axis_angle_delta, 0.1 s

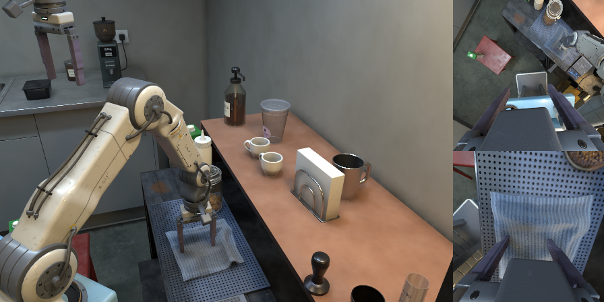R 707 -228 875, -1 0 -100, 71 -71 -1, 80. L 585 25 1370, 0 0 -100, 0 -100 0, 80. Camera 31 -668 1619, 78 40 -48, 46 -89 0

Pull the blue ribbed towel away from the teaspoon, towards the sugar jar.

right position: 1.8 2.2 -0.2; rotation: 0.07 -0.09 0.99 0.9
left position: 0.0 0.0 0.0
